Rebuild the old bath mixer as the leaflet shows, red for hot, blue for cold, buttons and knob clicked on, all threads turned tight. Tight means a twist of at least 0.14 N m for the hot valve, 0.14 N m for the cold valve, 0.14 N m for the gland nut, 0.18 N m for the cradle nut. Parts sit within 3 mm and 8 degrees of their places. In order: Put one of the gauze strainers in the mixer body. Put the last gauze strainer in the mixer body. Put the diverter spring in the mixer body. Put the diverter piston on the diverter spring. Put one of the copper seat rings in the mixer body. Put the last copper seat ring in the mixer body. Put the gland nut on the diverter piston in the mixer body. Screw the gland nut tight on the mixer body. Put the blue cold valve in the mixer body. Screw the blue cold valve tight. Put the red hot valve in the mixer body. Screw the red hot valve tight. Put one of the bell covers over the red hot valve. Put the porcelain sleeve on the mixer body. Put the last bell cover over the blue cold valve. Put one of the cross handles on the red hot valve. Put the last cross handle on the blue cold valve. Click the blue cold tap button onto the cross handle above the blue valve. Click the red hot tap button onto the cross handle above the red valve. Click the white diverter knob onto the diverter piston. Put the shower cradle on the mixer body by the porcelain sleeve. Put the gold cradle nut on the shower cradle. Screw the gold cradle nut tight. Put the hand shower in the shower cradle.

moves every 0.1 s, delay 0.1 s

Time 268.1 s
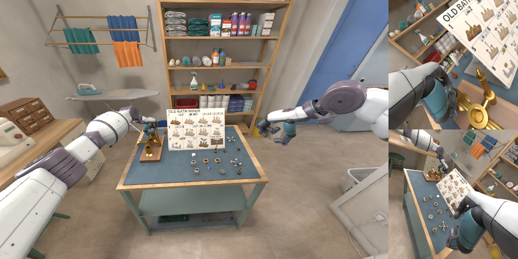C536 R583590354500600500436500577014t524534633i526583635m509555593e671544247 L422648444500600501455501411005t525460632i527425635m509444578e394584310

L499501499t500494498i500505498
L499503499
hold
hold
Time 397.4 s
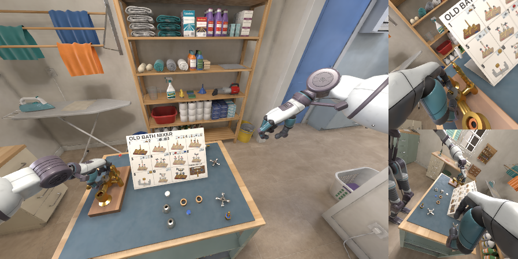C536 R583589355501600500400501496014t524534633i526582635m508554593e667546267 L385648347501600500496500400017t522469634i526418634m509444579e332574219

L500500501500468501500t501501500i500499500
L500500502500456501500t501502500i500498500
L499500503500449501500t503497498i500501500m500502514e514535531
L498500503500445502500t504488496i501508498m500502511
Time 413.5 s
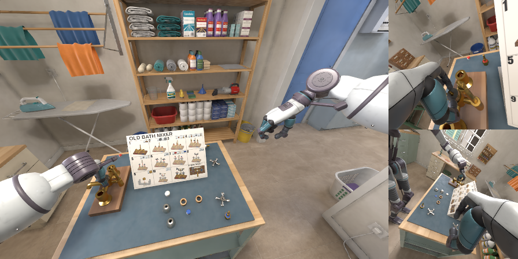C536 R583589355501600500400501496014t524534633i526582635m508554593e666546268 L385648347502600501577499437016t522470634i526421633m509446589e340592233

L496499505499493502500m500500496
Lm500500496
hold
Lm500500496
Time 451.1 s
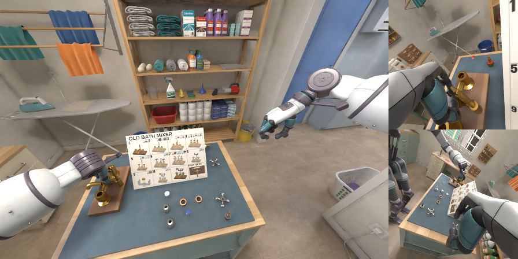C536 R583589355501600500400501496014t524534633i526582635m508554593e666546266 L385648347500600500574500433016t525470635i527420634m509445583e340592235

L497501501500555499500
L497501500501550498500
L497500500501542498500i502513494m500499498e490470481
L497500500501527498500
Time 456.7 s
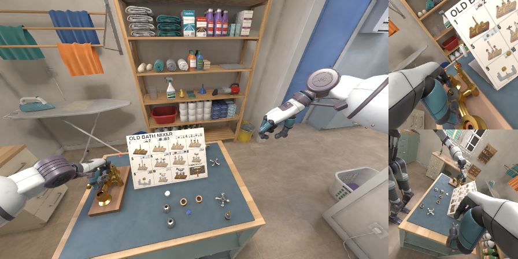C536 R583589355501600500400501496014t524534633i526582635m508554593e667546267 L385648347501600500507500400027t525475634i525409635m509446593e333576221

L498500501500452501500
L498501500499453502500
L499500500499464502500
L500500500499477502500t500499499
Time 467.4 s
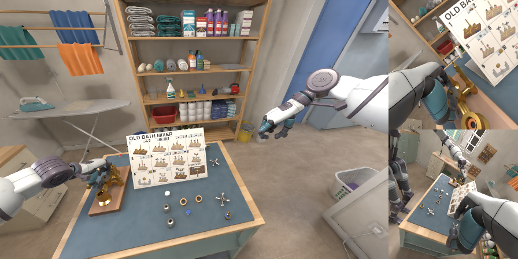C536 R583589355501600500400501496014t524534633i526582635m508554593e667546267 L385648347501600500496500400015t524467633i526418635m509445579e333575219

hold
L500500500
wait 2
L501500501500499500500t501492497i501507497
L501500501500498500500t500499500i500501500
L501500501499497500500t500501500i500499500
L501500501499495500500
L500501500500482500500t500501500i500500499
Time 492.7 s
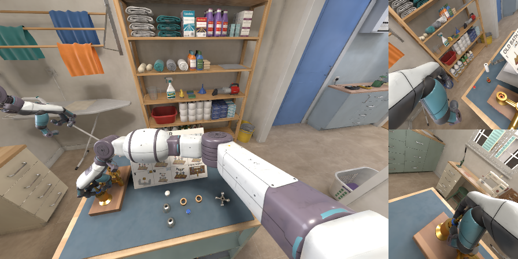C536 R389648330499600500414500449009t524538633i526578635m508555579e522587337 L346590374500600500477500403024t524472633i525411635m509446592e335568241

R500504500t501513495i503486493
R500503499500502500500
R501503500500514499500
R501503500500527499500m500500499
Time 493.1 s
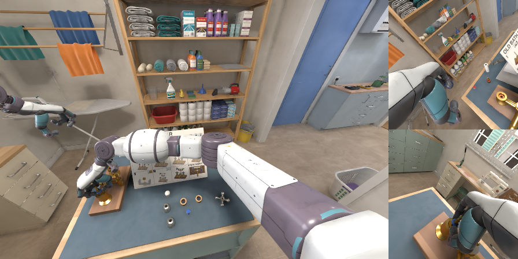C536 R389649330499600500414499449009t524537633i526577635m508556579e522588337 L346590374500600500477500403024t524472633i525411635m509446592e335568241

R502502500500533500500
R502502500500533500500
R501502499500533500500
R501502499500534500500
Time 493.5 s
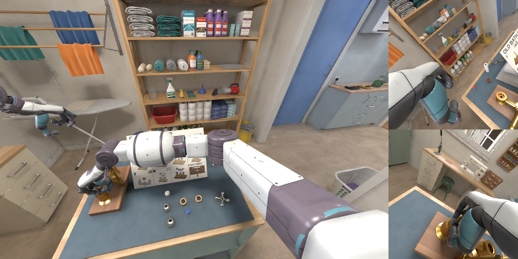C536 R389649331500600500401500488009t524537633i527578635m508556578e528586340 L346590374500600500477500403024t524472633i525411635m509446592e335569241

R501502499500538500500e501522492
R501502499500543499500
R501502499501549499500
R501502499501553499500e471525480
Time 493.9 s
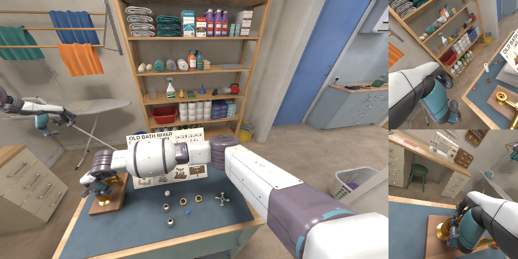C536 R390649331499600499408500540009t523537633i527577635m508556578e529593337 L346590374500600500477500403024t524472633i525411635m509446592e334569241

R501502498501555499500
R500502498500557498500e452520472
R500502498500557498500e446510473
R499502498500555498500e444487482
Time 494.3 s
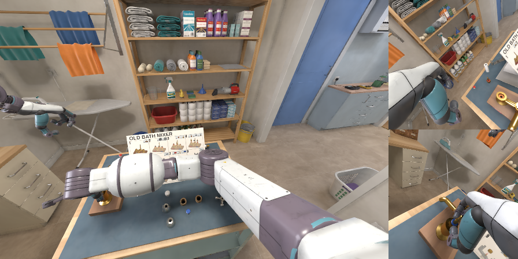C536 R391649330498600499461500592009t523537633i527577634m508556578e516603328 L346590374500600500477500403024t524472633i525411635m509446592e334568241

R499502499501539498500t503514495e458478492
R499502500501520498500e475481498
R499502501500507498500
hold
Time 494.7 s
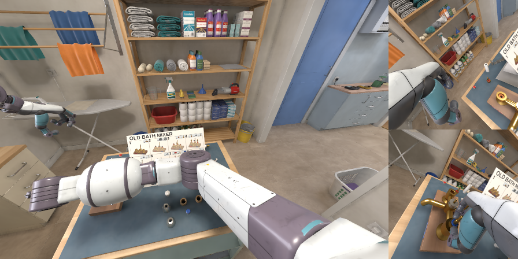C536 R392649330499600500515500599009t523537633i527577635m508556578e502598324 L346590374500600500477500403024t524472633i525411635m509446592e335568241

hold
hold
hold
R499500501500499500500t502508497i501493497
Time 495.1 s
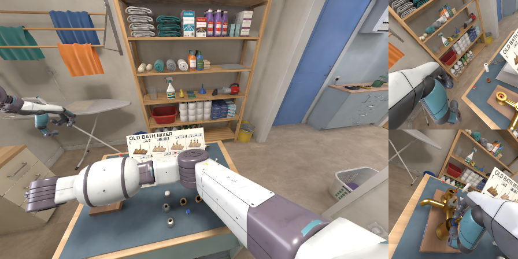C536 R391649329500600500516500599010t523537633i527577635m508556578e500597324 L346590374500600500477500403024t524472633i525411635m509446592e334568241

R499499500500498500500t500501500i500499500
R499498500500498500500t500499500i500501500
R499499501499495500500
R499499501499478500500t500499499i500501499e519489515
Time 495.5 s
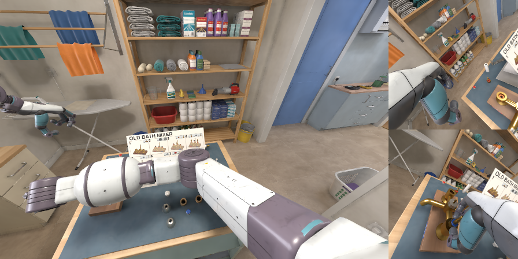C536 R392649329500600501514499599011t523535634i527578635m508556578e501597324 L346590374500600500477500403024t524472633i525411635m509446592e335568241

R499500502500460500500i500501500
R500499502500450500500t500495500i499504500e544478530
R500500502500448501500t501495501i499506500m500499506
R499499502499447501500t501495500i499506500m500498509e544479524
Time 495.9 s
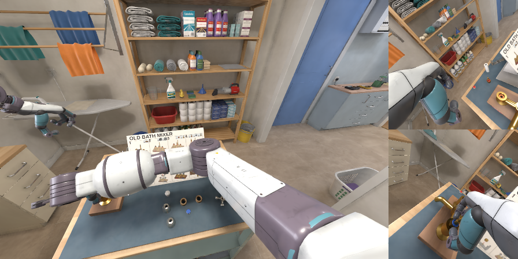C536 R391649330501600501469500595014t523534633i527580635m508556578e511591332 L346590374500600500477501403024t524472633i525411635m509446592e335568241

R499500501499448501500t500499500i499503500m500498509
R498499500499451502500t500502500m500500508e530477516
R498500499498454502500t500502500i500499500m500501507
R498499501498460502500t500505500i500495500
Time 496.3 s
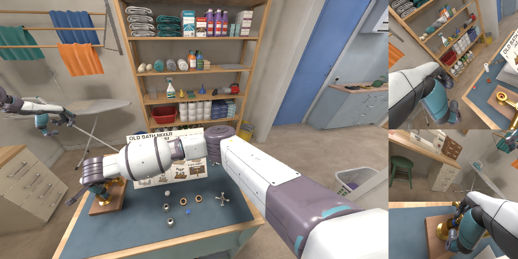C536 R390649330501600502414500551019t524530633i525585635m508554588e525582340 L346590374500600500477500403024t524472633i525411635m509446592e335568241

R499499501498467502500t500507500i501492501m500500502
R499500500498478501500t500510500i500495500
Rt500497500i500495500
R500500501499509500500t500499498i500497498
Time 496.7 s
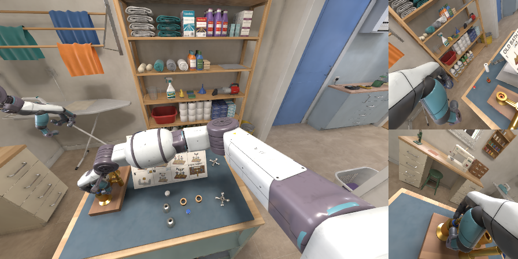C536 R390649330500600501400500506012t524535634i526580636m509554593e528575343 L346590374500600500477500403024t524472633i525411635m509446592e335568241

R500501501499524500500t501505496i502492496m500500497
R501501500499536500500t501512495i502489494m500499496e500533490
R502500500500542500500t501512496i502489495
R502500499501549500500t502513496i502489496m500500496
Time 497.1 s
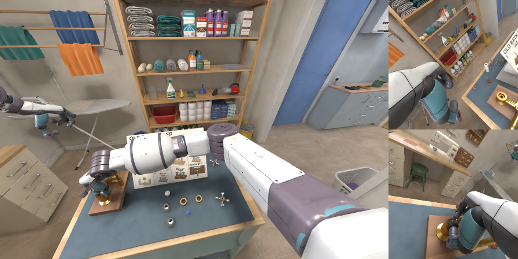C536 R390649330500600499408500540009t523536632i527576634m509554590e528581341 L346590374500600500477500403024t524472633i525411635m509446592e335568241

R502500499501554499500m500500496
R502500499501557499500t502513495i502488495m500500496e460525476
R501501498501557499500t501511496i501490496
R501501498501557499500t500504499i500496499m500500501e448519468
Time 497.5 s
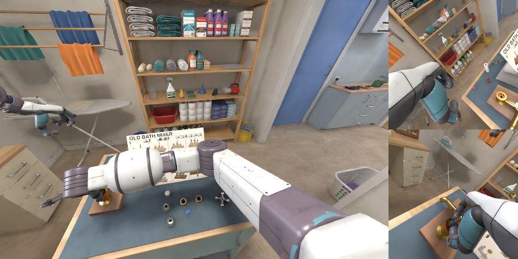C536 R391649330499600499460501592008t524536633i527576635m509554585e518594334 L346590374500600500477500403024t524472633i525411635m509446592e335568241

R501501498501555498500t501500500i500501500m500500502e447505472
R501501499501539498500t501499500e460495482
Ri500501500
R501500501501487499500t500498500i500501500
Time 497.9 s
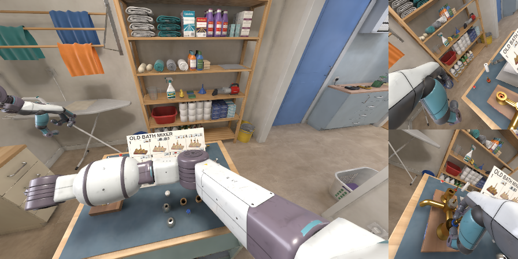C536 R391649329499600499519501598010t524536633i527578635m509554586e500598324 L346590374500600500477500403024t524472633i525411635m509446592e335568241

R500500502501462499500t500497500i500503500
R500499503501448500500t500494501i500504499
R500499502500444501500t500495500
R500499501500444501500t500497499
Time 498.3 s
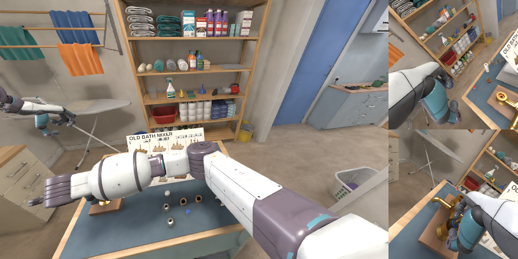C536 R391649330501600501471500596017t524531634i527581634m509554587e508593330 L346590374500600500477500403024t524472633i525411635m509446592e335568241

R499500500499444501500t500501499i499502500m500500503e543479523
R498500500499448501500t500503500i499502501m500501504
R498499501498452502500t500500501i499501501m500501506e525476515
R498499500498458502500t500502501i500496501
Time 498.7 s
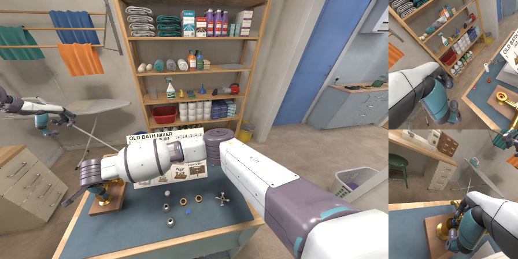C536 R390649330502600502413501550018t524531633i526584635m509554590e524585339 L346590374500600500477500403024t524472633i525411635m509446592e335568241

R499498501498463502500t500506500
R499499500498473502500t500510500i500495500
R499499500499485501500t500508500i500499500
R500500499499503501500t501501498i501496498m500500499
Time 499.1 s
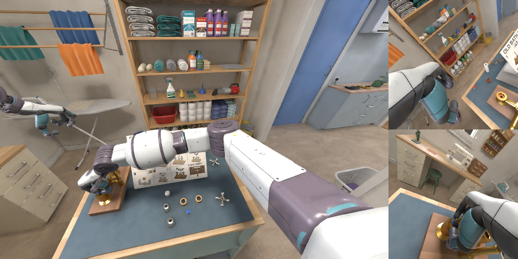C536 R390649330500600501400500509012t524535634i526580636m509554593e528577342 L346590374500600500477500403024t524472633i525411635m509446592e335568241

R500500500499520500500t501505496i501491496m500499496
R500501499499533500500t502510494i503487493e500529491
R501500500500541500500i502488495m500500496
R502500499500547500500t501513496i502487495m500500496
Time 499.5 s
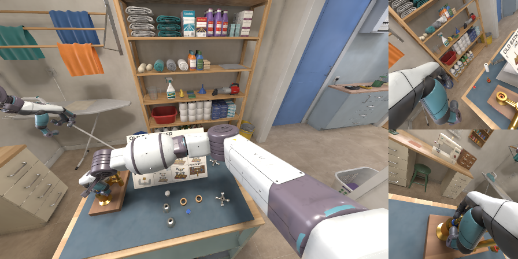C536 R390649330500600500407500536010t524536632i526578634m509554589e529582341 L346590374500600500477500403024t524472633i525411635m509446592e335568241

R501499499500552500500m500500496
R501500498500556500500m500500496
R501500498501557499500m500500496e453523473
R501500498501557498500e447511473
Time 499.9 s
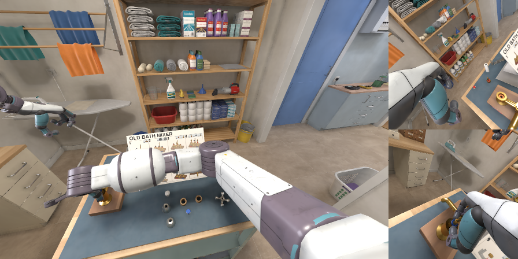C536 R391649330498600499454500589009t525536633i526578635m509554585e520595333 L346590374500600500477500403024t524472633i525411635m509446592e335568241

R501501498501557498500m500500496e444503473
R501500498501545498500e455498478
R500500499501525498500e473494488
R500500500500509499500i503487493m500501498
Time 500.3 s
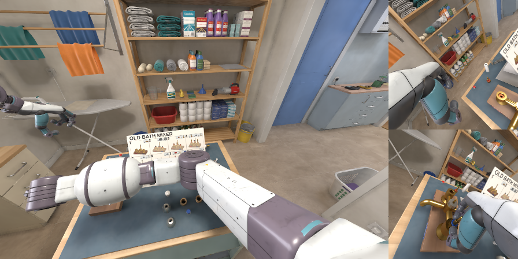C536 R392649329499600500521500598009t525536633i526578635m509554580e501598324 L346590374500600500477500403024t524472633i525411635m509446592e335568241

R501500501500503499500
hold
Rt500511495i501488494m500501499
Rt501512494i502487493
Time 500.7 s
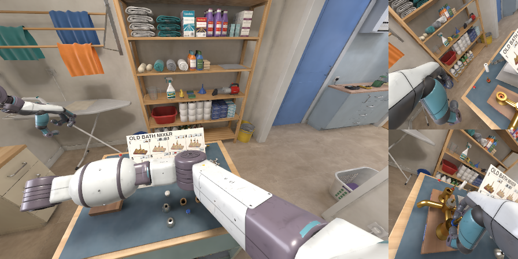C536 R391649329500600500525500597010t525536633i527578635m509555579e498597322 L346590374500600500477500403024t524472633i525411635m509446592e335569241

Rt500509497i501491496
R500500500500499500500t500503499i501497499
R500500500500498500500t500500501i501501500m500499501
R500500500500497500500t500499500
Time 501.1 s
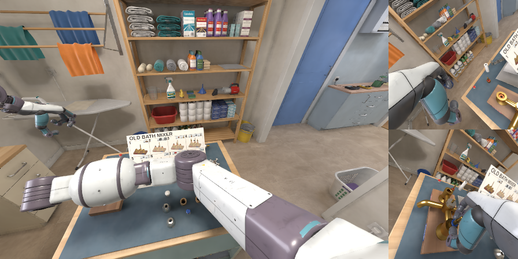C536 R391649329500600500524500597011t525536633i526578635m509556578e498597322 L346590374500600500477500403024t524472633i525411635m509446592e335568241

R500500501500493501500i500501500e507495507
R499500502500475501500t500499500i500501500
R499500502500457500500t500496500i500504500e538481529
R500500502500447500500t499495500i499506500m500499504
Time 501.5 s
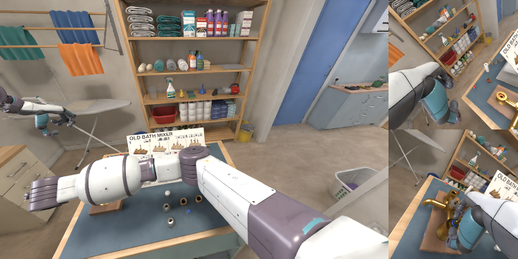C536 R391649330500600501502499600013t525534633i527580636m509555579e502595326 L346590374500600500477501403024t524472633i525411635m509446592e335568241

R500499501499445501500m500500507e549478530
R500500501499445501500t499500500m500500507
R498499500499446501500i499500500m500500508e541477521
R498499500499449502500t500502500m500500507
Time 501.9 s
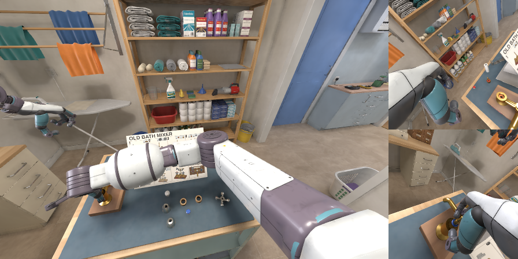C536 R391649330502600502432500574019t524530633i526585636m509554586e518586337 L346590374500600500477500403024t524472633i525411635m509446592e334568241

R498499500498453502500t500502500i500498500m500500506
R499500500498459501500t500505500i500495500e513479510
R498499501498465501500t500508500i500495500
R498499501498477502500t500509500i500495500
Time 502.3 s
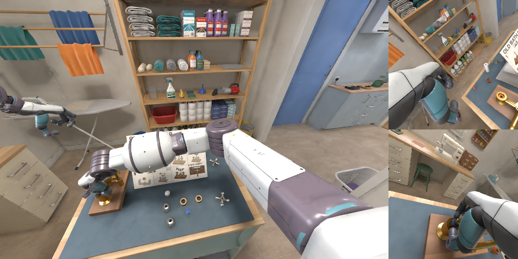C536 R390649330501600502402501520014t524534633i526582636m509554593e527577342 L346590374500600500477500403024t524472633i525411635m509446592e335568241

Rt500497499i500499499
R500500499499508501500t501501498i501495498m500500498
R500501499499524500500t501507495i502491495m500499496
R500501499499536500500t501511496i502489495e499533490
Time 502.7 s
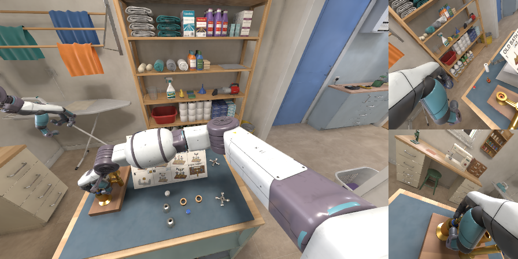C536 R390649330500600501401499514011t524535633i526579635m509554592e528575343 L346590374500600500477500403024t524472633i525411635m509446592e335568241

R501500500500543500500t501510496i502489495m500500496
R502500499500549500500m500500496
R502500499501554499500t502512496i502488495m500500496
R502500499501556499500i502487495m500500496e459524477
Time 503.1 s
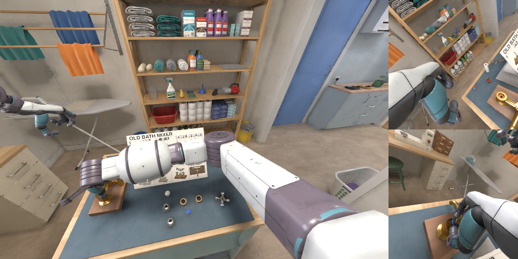C536 R391649330499600499428500569008t524537632i527577634m509554587e525587338 L346590374500600500477500403024t524472633i525411635m509446592e335568241

R501500499501557499500t501510496i502489496
R501500499501557499500t501504498i501496498m500500501e449520468
R502501498501555499500t500500499i500501499e448513468
R501501498501539498500e461499480
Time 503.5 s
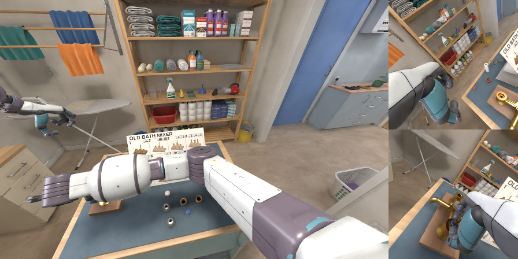C536 R391649329498600499498501600009t524536633i527577635m509554585e508597328 L346590374500600500477500403024t524472633i525411635m509446592e335568241

R501500499501518498500t500499500i499502500m500500501e480491494
R500500501501487499500t500498500
R500500502501462500500t501496501i500503500
R501500502501448500500t501495500i500504500
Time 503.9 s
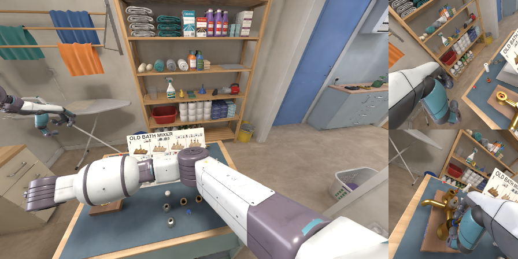C536 R391649329499600500515500599011t524535632i526579635m509554586e501596325 L346590374500600500477500403024t524472633i525411635m509446592e335568241

R500499502500444500500i500503500
R499499501499444501500t500499500
R498500500499444501500i499501500m500500503e544479522
R498499500499448502500i499502500m500500505
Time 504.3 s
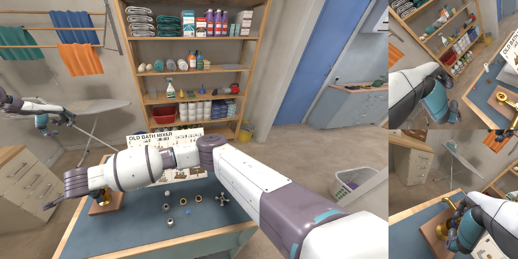C536 R391649330501600501437500577017t525531633i526583635m509554586e517589335 L346590374500600500477500403024t524472633i525411635m509446592e335568241

R498498501499452502500t499500501i499500501m500501506
R499500500498458501500t499504501i500496501e515479511
R499500500498462501500t500507500
R498499500498473502500t500510500i501495500
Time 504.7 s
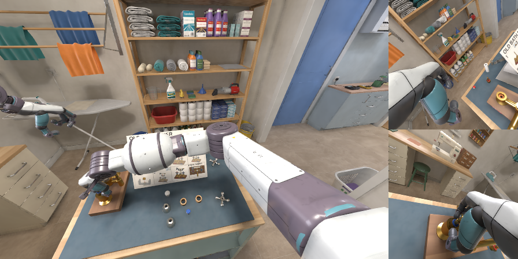C536 R390649330501600502403501524015t524533634i526582636m509554592e527579341 L346590374500600500477500403024t524472633i525411635m509446592e335568241

R498499500498485502500t500500499i500498499
R499499500499503501500t500504497i501494496m500500497
R500500501499520500500t501510495i502489494m500499496
R500500500499533500500t501512495i502488494e500528491
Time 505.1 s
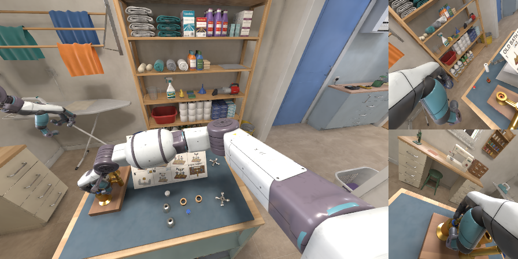C536 R390649330500600501401500512012t524535633i526579635m509555591e528576343 L346590374500600500477500403024t524472633i525411635m509446592e335568241

R501499500500540500500t501513495i502487495m500500496e495538486
R501499499500547500500m500500496
R501499499500553500500m500500496e472528481
R501500499500556500500t501513495m500500496
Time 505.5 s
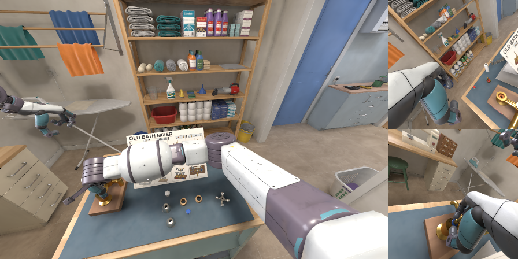C536 R390649330500600499424500565010t525536633i526579635m509554586e526589338 L346590374500600500477500403024t524472633i525411635m509446592e335568241

R501500499501557499500e453520474
R501500498501557498500m500500496e447512473
R501500498501556498500e445507471
R501500498501544498500m500501497e456502477
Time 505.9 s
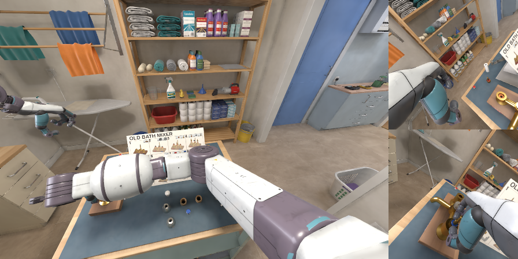C536 R391649330498600499493501600009t525536633i526578635m509554581e510597329 L346590374500600500477500403024t524472633i525411635m509446592e335568241

R500500499501525498500
R500500500501509499500
R501500501500502499500
hold
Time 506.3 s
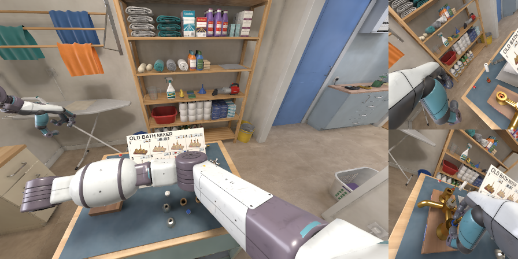C536 R391649329499600500525500597010t525536633i526578635m509555579e498598322 L346590374500600500477500403024t524472633i525411635m509446592e335568241

hold
hold
R500501501500499500500t500509497i502491496
R500501501500498500500t500503499i501497499
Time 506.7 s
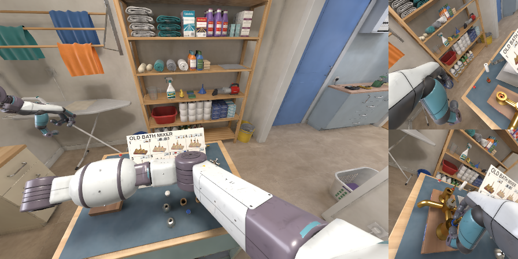C536 R392649329500600500525500597010t525536633i526578635m509555579e498598322 L346590374500600500477500403024t524472633i525411635m509446592e335568241

R500501501500498500500t500499500i500501500
R500501501500494500500
R500501501500476500500t500499500e521489517
R500500502500457500500t500499500i500501500
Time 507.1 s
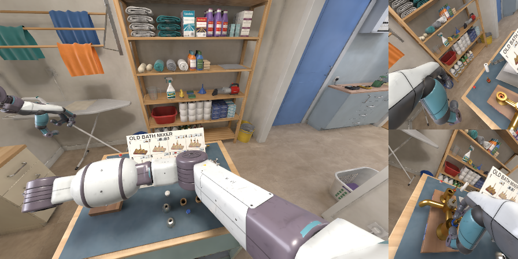C536 R391649329500600501518500598012t525535633i526580636m509555579e499598323 L346590374500600500477500403024t524472633i525411635m509446592e335568241

R500499503500445500500t500496501i499504500e548477533
R500500502499443500500t500495501
R499500501499442501500t500495500e548477527
R498500500498443501500t500498499
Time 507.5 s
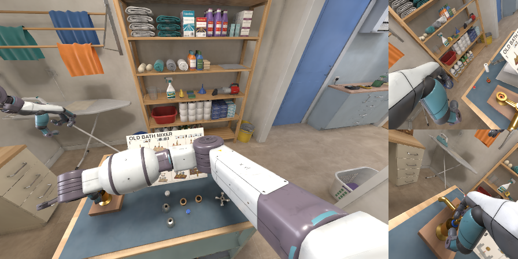C536 R390649330502600501447500585018t525531634i525583636m509555579e514590334 L346590374500600500477500403024t524472633i525411635m509446592e334568241

R498498500498448502500t499501499i500501499m500499506e533476518
R499499500498453502500i501498500m500499514
R499499500498459502500t499505500i501495500
R499499500499464502500t499507500
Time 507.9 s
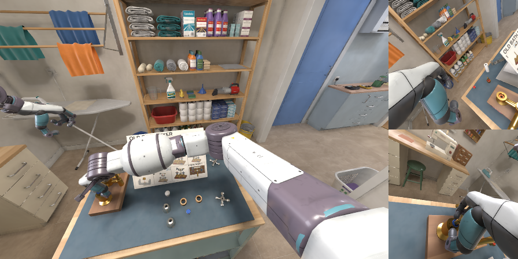C536 R390649330501600502405501530017t525531633i526583635m509554589e527580341 L346590374500600500477500403024t524472633i525411635m509446592e335568241

R498499500499475502500t499510500i500495500
R499499500499487501500t500499500i500498499e499493502
R499499500498504500500t501503498i501493497m500500497
R500500500499520500500t501508495i502489494m500499496
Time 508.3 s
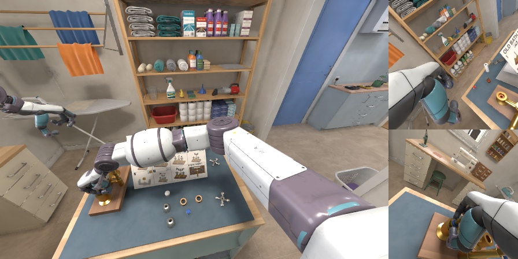C536 R390649330500600501400500501011t524535634i526580636m509554593e528575343 L346590374500600500477500403024t524472633i525411635m509446592e335568241

R501500499499533500500t501512495i502488494e503531491
R502499499500540500500t501513496i502487495m500500496
R502499499500547500500t502513495m500500496
R502499499501552500500m500500496
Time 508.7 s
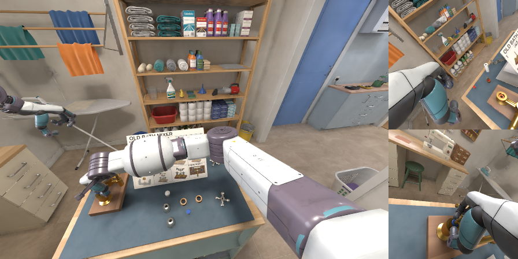C536 R390649330500600499408501539009t523536632i526577634m509553589e528584340 L346590374500600500477500403024t524472633i525411635m509446592e335568241

R502500499501555500500m500500496e465527479
R502500499501556499500t502511495i502489495
R502500499501557499500t501505498i501495498m501500500e450521471
R502500498501556499500t499500500i500501500m500500502
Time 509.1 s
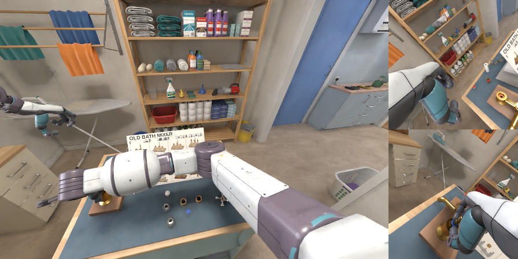C536 R391649330499600499469501595009t523536633i526576635m509554584e516595332 L346590374500600500477500403024t524472633i525411635m509446592e335568241

R501500498501540498500t500499500e461508475
R501500499501519498500i500501500e478497490
R500500501502490498500t501498500i500501500m500500501
R500502501501464499500t500497500i499502500e529482525
